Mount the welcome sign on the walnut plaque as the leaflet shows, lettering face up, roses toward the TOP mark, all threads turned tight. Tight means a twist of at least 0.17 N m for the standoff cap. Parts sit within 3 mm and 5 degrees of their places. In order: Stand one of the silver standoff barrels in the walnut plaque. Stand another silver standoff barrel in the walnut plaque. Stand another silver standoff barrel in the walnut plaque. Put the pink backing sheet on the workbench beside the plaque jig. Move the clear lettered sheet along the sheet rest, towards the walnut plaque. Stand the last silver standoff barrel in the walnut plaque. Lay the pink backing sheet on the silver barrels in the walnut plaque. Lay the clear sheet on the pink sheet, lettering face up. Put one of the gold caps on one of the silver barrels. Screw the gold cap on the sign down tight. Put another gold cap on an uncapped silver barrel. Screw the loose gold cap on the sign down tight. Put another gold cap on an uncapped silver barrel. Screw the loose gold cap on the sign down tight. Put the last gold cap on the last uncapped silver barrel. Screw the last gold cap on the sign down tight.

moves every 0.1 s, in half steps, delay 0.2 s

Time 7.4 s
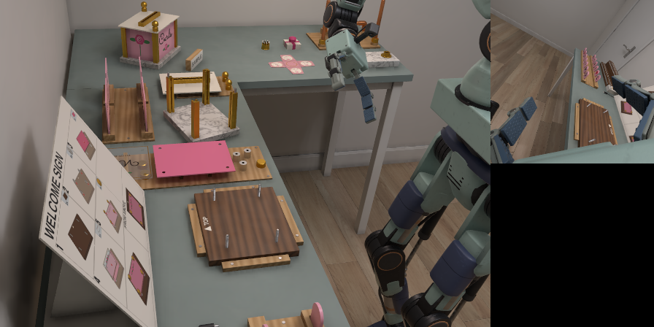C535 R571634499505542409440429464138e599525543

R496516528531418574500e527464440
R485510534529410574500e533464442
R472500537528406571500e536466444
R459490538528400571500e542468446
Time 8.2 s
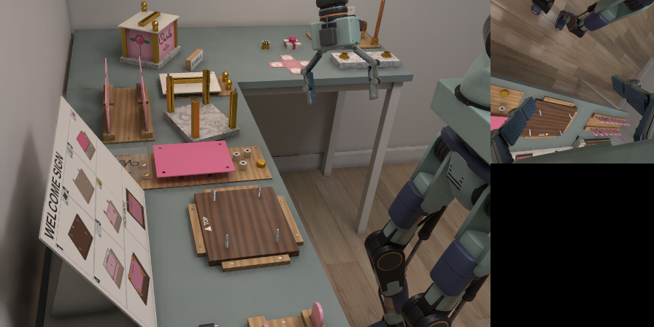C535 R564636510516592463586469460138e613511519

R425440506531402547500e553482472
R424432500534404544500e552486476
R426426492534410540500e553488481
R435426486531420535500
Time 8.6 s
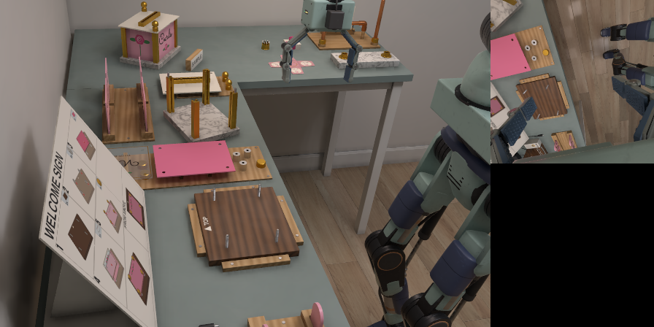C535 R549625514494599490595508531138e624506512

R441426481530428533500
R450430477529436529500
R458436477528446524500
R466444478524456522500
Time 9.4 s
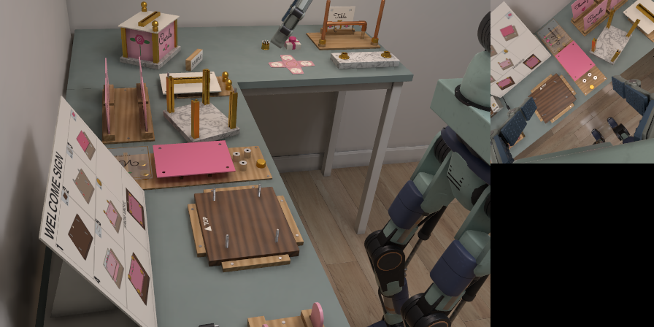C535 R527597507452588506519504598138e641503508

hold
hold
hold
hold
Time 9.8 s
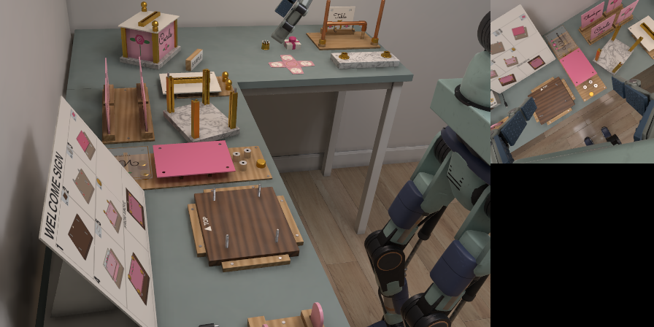C535 R525594505449586506511499599138e642503508

hold
R500506500
R500514500e502514502
R500524500e502526502
R500532500e502536500
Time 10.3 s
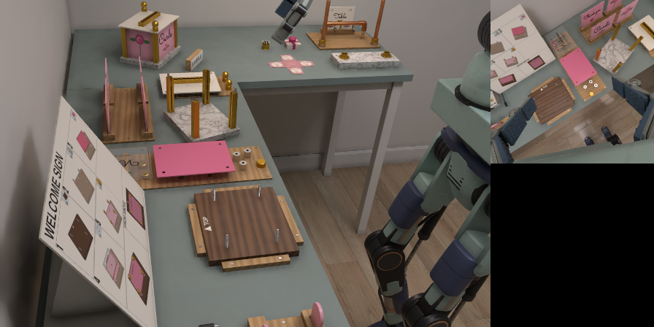C535 R525594505449586506511500599138e642503508

R500540502e502538500
R500548502e498542500
R500554498e498542500
R500548500e500542500
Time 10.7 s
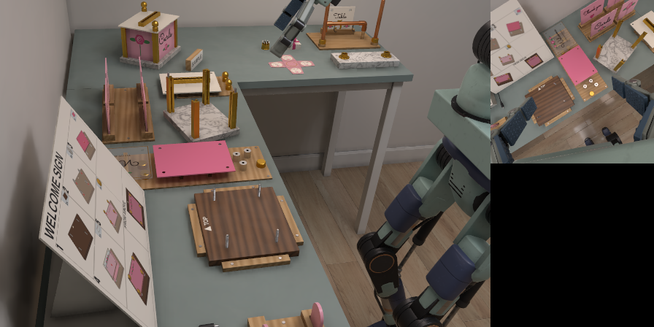C535 R525602505449586506511500599138e642510508

R500544500e500542500
R500542500e500542500
R500538500e502540500
R500540500e502540500
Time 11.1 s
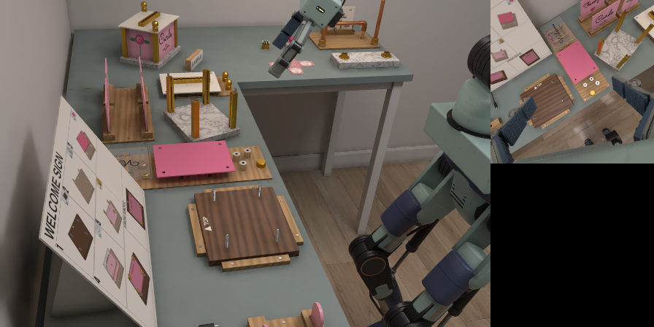C535 R525613506449586506511500599138e642519508

R500540500e502542500
R500542500e502542500
R500542500e500542500
R500540500e500540500
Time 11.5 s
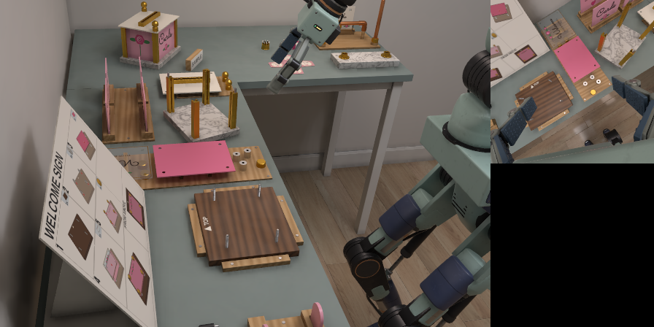C535 R525622505449586506511500599138e642528508

R500538500e502540500
R500540500e502542500
R500542500e502544500
R500544500e500542500
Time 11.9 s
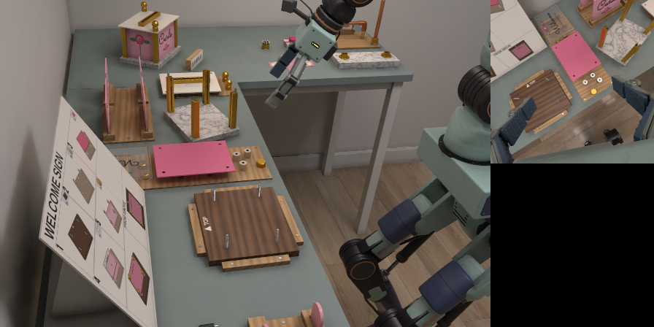C535 R525631505449586506511500599138e642537508

R500542500e500540500
R500540500e500540500
R500540500e502540500
R500540500e502542500
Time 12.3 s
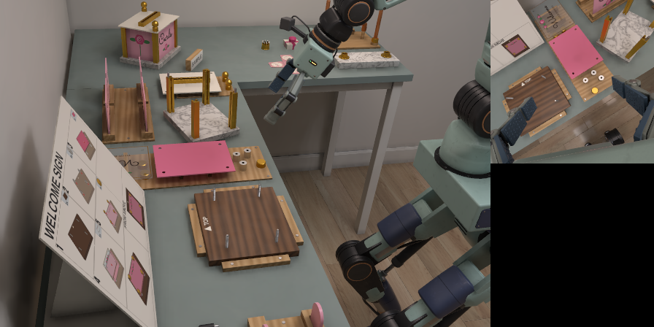C535 R525639505449586506511500599138e642546508

R500540500e502542498
R500540500e502542498
R500534502e504542501
R500524500e506536501
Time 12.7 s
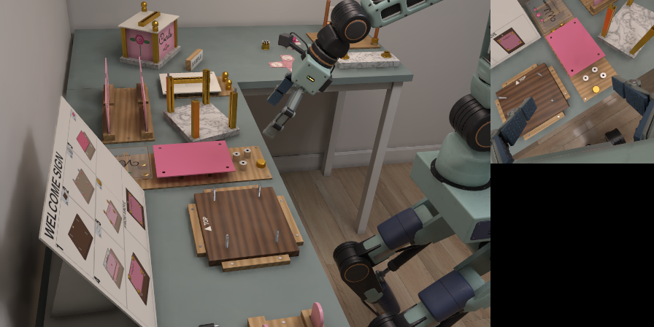C535 R525648505449586506511500599138e642556508

R500514498e504522501
hold
hold
R500502502
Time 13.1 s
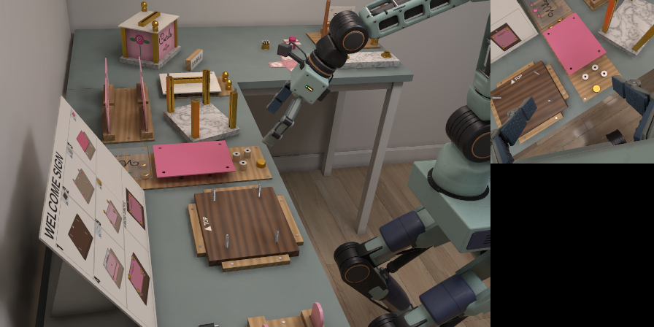C535 R525653505449586506511500599138e643563508

hold
hold
R494528511500510502460
R485558521500520502460
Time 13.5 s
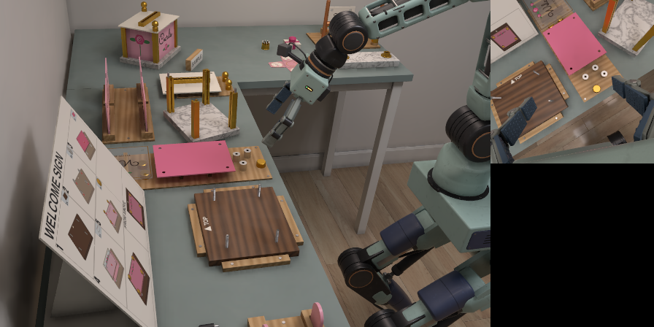C535 R525653506449586506511500599138e642563508

R480580528500526502460
R481584531502528502460
R484570527502524502460
R488550520500516502460
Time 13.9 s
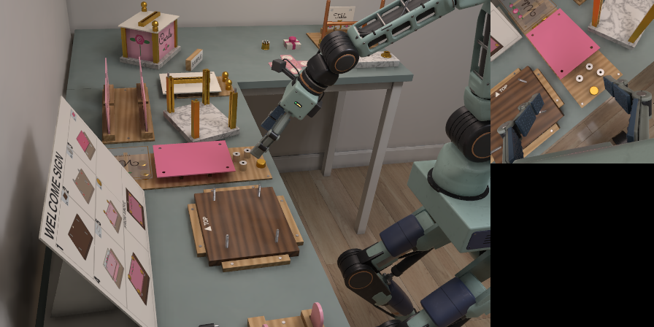C535 R522666510450585514526500596109e635564507

R494526509500508502460
R499510504500502500460
R500500500500500500473
R500498500
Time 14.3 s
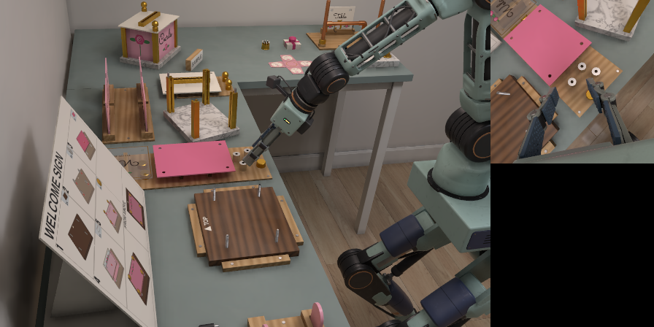C535 R520676514451585519536501593051e626566506

hold
R498502500
R491514502
R484526507
R482532508
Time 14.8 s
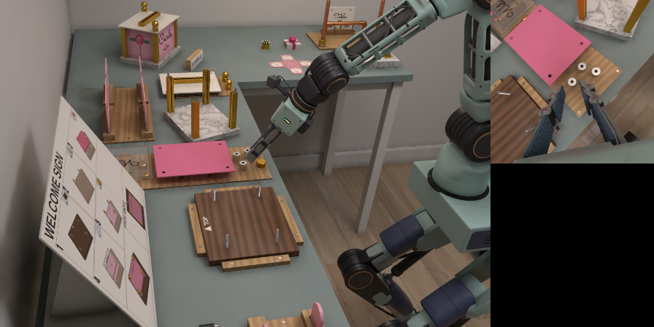C535 R520676514451585519536501593031e625566506

R482532508
R484530507
R487524505
R491512502
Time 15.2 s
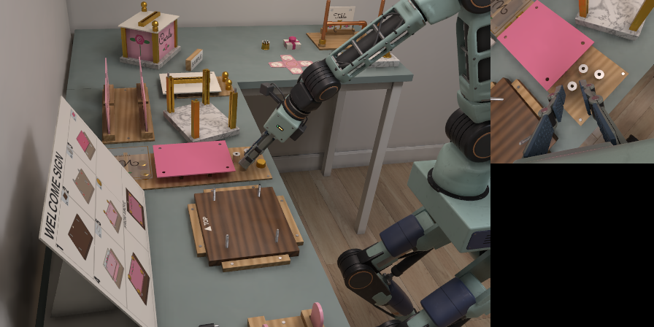C535 R516682515451585519536500593031e619568505

hold
R500500500
R500500500500500500476
R500500500
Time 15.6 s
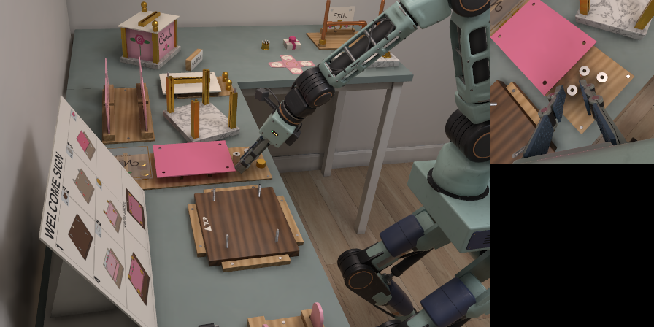C535 R514685516451585519536501593031e615569504

hold
hold
hold
hold
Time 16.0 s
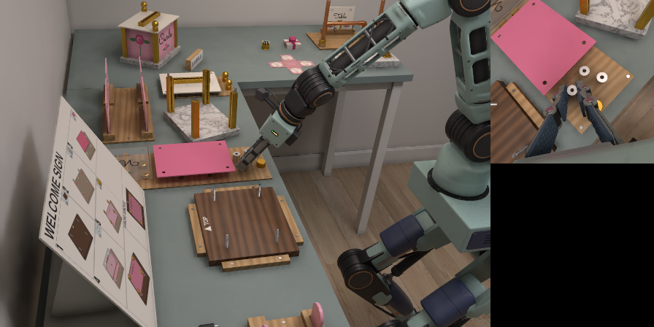C535 R514685516451585519536501593018e615569504

hold
hold
R502470498
R505438495
R505422475500494500500
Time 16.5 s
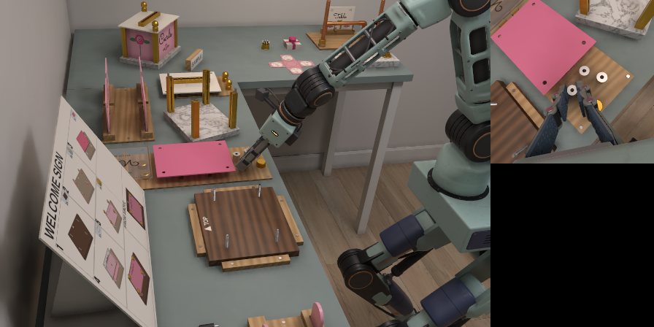C535 R514685516451585519536500593017e615569504

R503430449500488498500
R499454420500480500500
R495482399500474500500
R492498392500472500500
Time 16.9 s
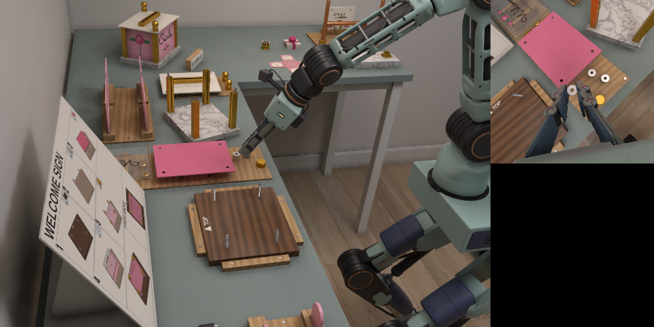C535 R515669508450585516531500595017e624566506

R494502392500472500500
R494502392500472500500
R493500390498472500500
R495500390498472500500
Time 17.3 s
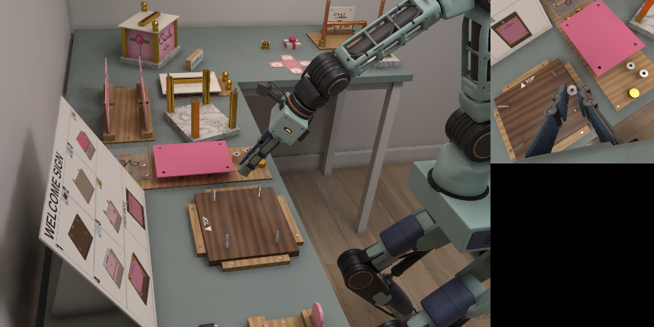C535 R514668485448585506510500599017e624566504

R496502393498472500500
R494500392500472502500
R495500401500472502500
R497500418498478500500
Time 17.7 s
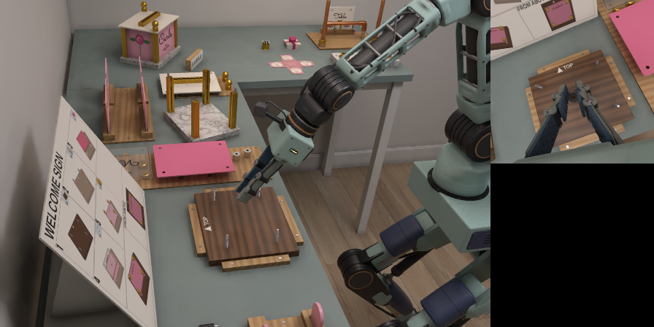C535 R513668464448585496492500600017e619568500

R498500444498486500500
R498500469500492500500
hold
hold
